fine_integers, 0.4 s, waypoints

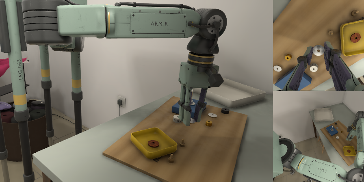R 734 3 78, 0 0 -100, -60 -80 0, 28. Base. Camera 917 -552 348, -52 78 -35, 82 58 7
73390,281,7783,29798,-9931,38,2778,0,0,0

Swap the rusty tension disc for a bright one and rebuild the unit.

72010,3934,13290,30890,-5613,18,1687,-13,-1,0
